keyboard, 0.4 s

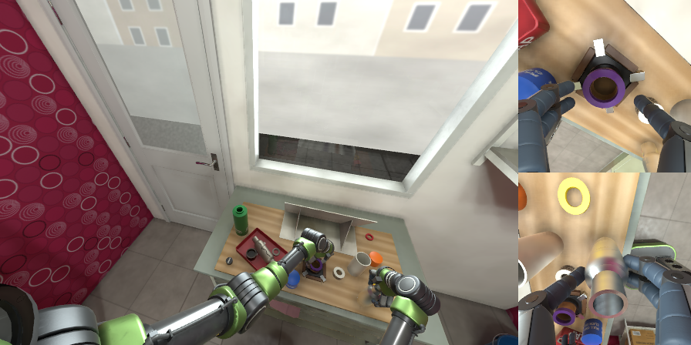R 451 833 237, 0 100 0, -5 0 -100, 44, tips 0 -30 144, 12 31 146, -12 31 146. L 271 885 379, -1 100 0, 97 1 26, 75, tips 0 47 146, 12 -45 147, -12 -45 147. Base. Camera 982, 0 66 75, 100 0 0

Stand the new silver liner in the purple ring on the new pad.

R> r22 w1 x15 thumb 0 0 1 index 0 -2 0 middle 0 -2 0
